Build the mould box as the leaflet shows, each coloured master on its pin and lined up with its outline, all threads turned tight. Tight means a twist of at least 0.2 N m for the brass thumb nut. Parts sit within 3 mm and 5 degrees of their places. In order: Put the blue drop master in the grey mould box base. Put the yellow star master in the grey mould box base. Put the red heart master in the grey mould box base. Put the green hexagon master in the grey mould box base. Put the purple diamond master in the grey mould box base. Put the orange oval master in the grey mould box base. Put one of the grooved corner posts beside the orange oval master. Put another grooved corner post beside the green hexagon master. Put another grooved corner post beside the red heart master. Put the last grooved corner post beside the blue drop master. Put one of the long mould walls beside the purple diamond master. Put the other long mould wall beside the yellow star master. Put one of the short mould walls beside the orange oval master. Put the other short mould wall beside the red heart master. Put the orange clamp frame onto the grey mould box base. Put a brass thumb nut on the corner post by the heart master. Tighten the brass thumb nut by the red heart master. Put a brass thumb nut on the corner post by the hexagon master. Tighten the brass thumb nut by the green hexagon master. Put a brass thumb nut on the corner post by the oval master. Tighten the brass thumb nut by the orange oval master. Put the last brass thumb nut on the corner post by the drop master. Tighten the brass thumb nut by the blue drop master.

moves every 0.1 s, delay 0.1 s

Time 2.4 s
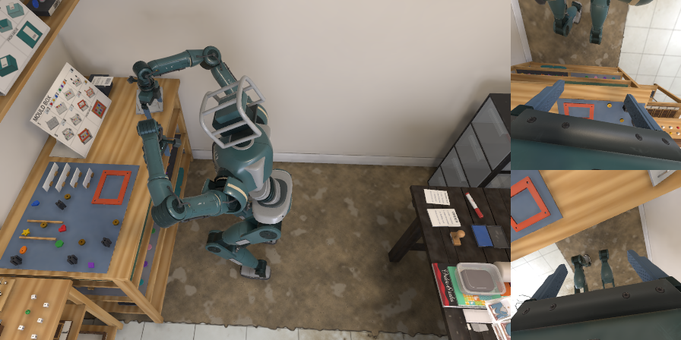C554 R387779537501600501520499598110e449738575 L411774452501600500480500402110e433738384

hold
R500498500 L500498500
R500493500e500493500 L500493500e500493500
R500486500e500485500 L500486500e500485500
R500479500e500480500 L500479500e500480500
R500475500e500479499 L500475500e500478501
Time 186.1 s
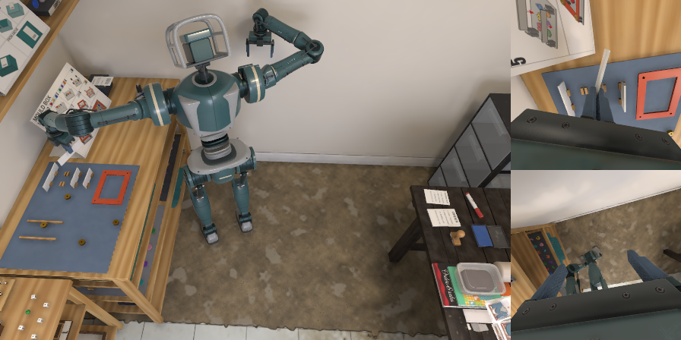C554 R506782639500600500600500495110e566747599 L285819512499600500589500454003e339733472

L536500556501534500500e488508510
L536501555500535499500e484511513
L535501556500536499500e479516518
L535500556501537500500e477521522
L536500556501537500500
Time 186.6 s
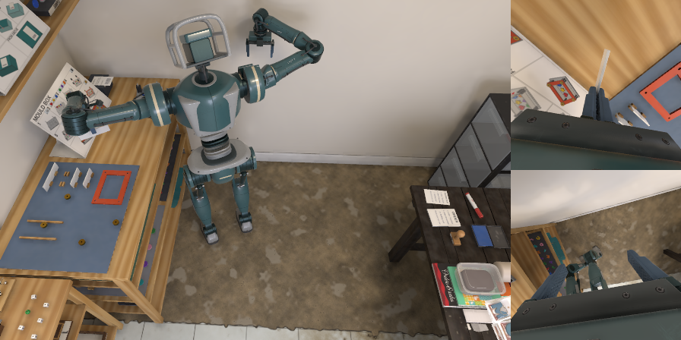C554 R506782639500600500600500495110e566747599 L305820543500600500541500409003e332738478

L536500556500537500500
L536501555500537500500
L536501555500537500500
L536500555500536500500
L537500556501535500500
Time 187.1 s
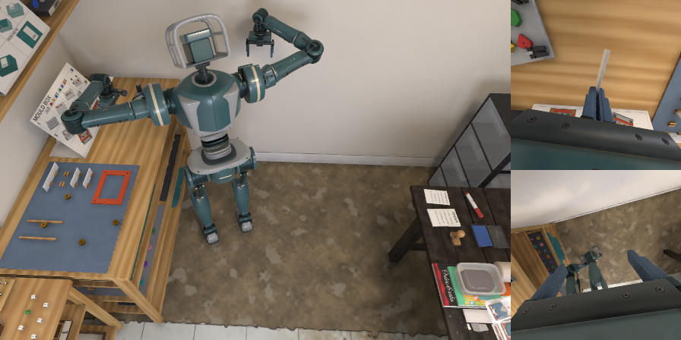C554 R506782639500600500600500495110e566747599 L324820573499600501470501405003e318758498

L537500556501534500500e497540564
L537500556500533500500
L537500555500532500500
L537501555500530501500
L537502555501528501500
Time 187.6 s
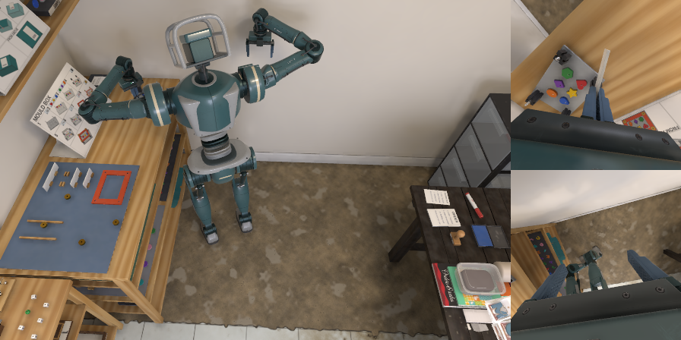C554 R506782639500600500600500495110e566747599 L344819604500600501418501442003e317779535

L535505552501525500500
L528511541501519500500
L519516529501513500500
L510517515501507500500
L503515504
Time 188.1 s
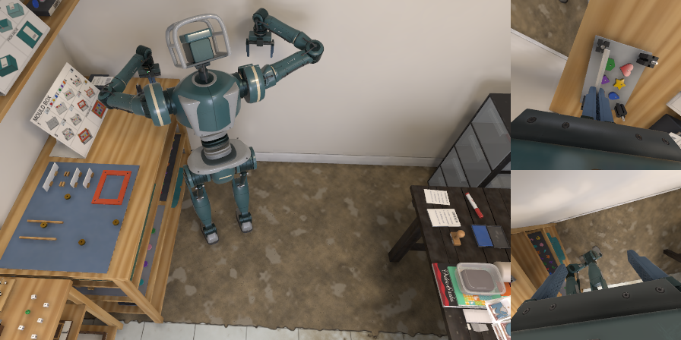C554 R506782639500600500600500495110e566747599 L360824629500600501402500480003e329784561

L500511499
L499507500
hold
hold
hold
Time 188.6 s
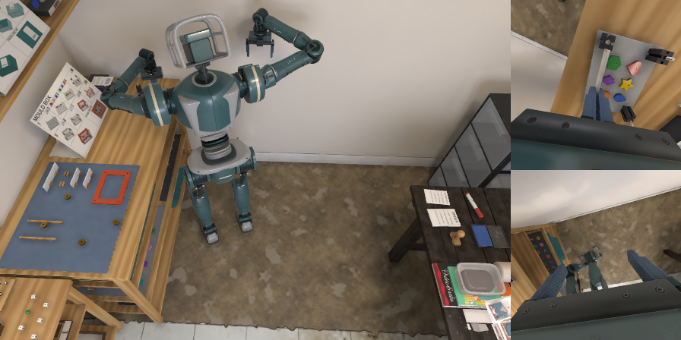C554 R506782639500600500600500495110e566747599 L361829630500600502402500482003e330786562

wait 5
L500501499
L500503498499500499500
L500505498
L500505499
L500504500
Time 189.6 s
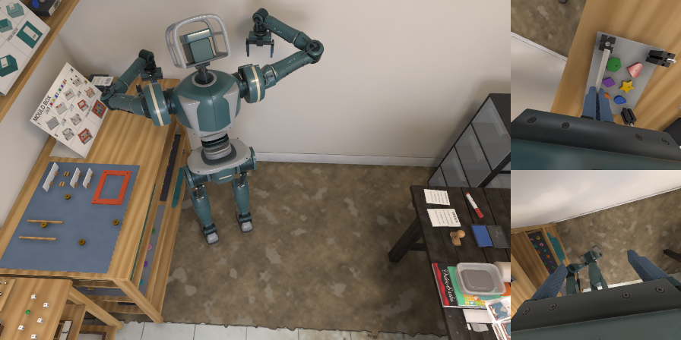C554 R506782639500600500600500495110e566747599 L361830629501600501402501482003e330786561

L500503500
L500503500
L500504500
L500505500
L500506500
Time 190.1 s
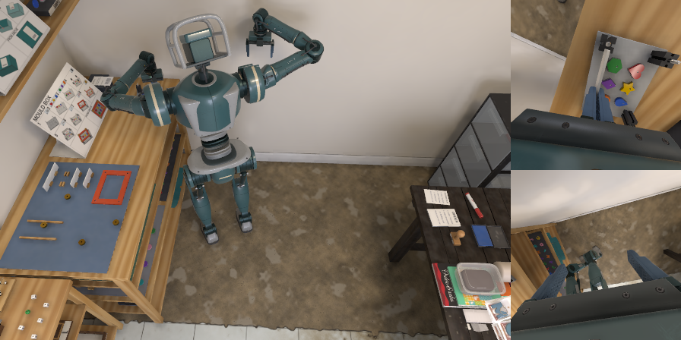C554 R506782639500600500600500495110e566747599 L361833629501600501402501482003e330787561

L500506500
L500505500
L500505500
L500506500
L500506500
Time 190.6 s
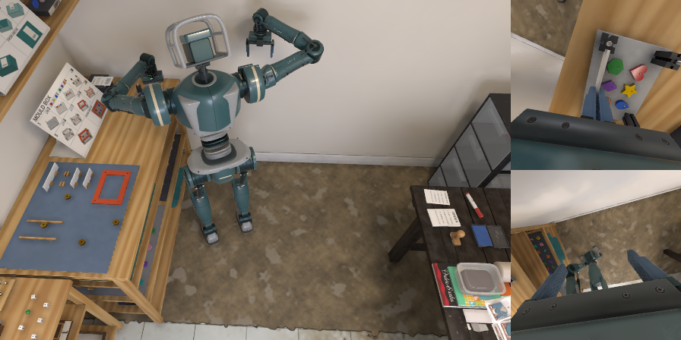C554 R506782639500600500600500495110e566747599 L361836629501600501402501482003e330788560

L500505500
L500505500
L500506500
L500506500
L500505500
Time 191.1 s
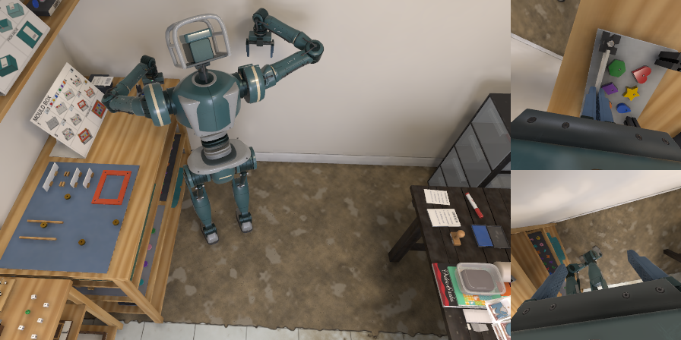C554 R506782639500600500600500495110e566747599 L361839629501600501402501482003e330789560

L500505500
L500506500
L500505500
hold
L500500500
hold
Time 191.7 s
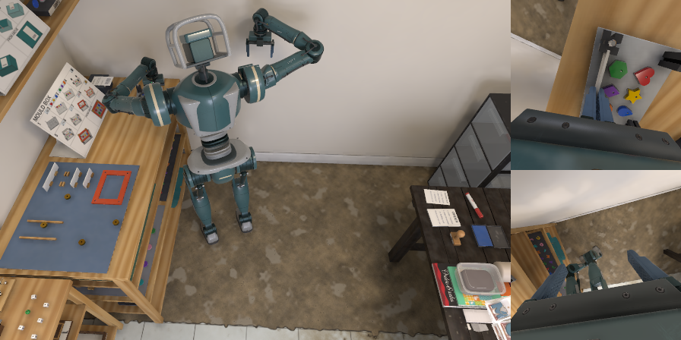C554 R506782639500600500600500495110e566747599 L361841629501600501402501482003e331790560

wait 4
L500500499500500500510
hold
hold
hold
L500494500
